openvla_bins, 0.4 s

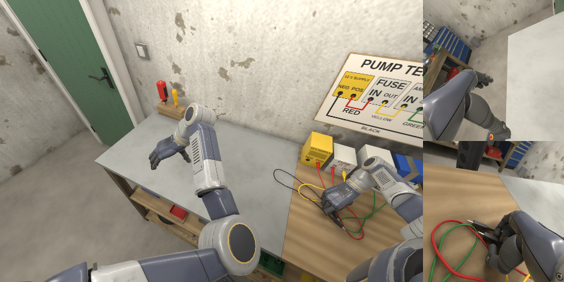R 486 291 677, 5 79 62, -96 21 -19, 7, tips 17 31 106, 18 63 108, 6 44 74, -10 40 66, -21 39 59. L -144 72 614, 1 69 72, 100 -3 2, 96, tips 15 12 123, 21 -106 124, 4 -106 125, -13 -107 122, -28 -104 102. Base. Camera 686, 0 -70 -72

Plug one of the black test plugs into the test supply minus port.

128 128 128 128 128 128 0 128 131 128 130 123 128 128 128 128 128 128 128 128 128 128 128 128 128 128 128 128 255 128 128 128 128 128 128 128 128 128 128 128 128 128 128 128 128 128 128
